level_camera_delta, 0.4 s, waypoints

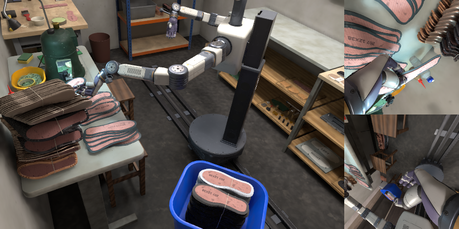R 27 792 1838, -4 -2 -100, -14 99 -1, 47, tips 16 15 124, 21 77 125, 4 77 126, -12 78 122, -28 80 109. L -433 793 1081, -99 -2 -15, 0 -99 14, 0, tips 15 -36 124, 22 -50 126, 4 -51 124, -13 -47 121, -27 -49 109. Base. Camera 1706, 4 65 76, 100 -6 0

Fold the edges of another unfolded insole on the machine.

R500500500500500500499t500499500i500500500m500500500r500500500l500500500 L449500481502494501499t501488496i498509496m500500500r501503499l499500500 B500500500
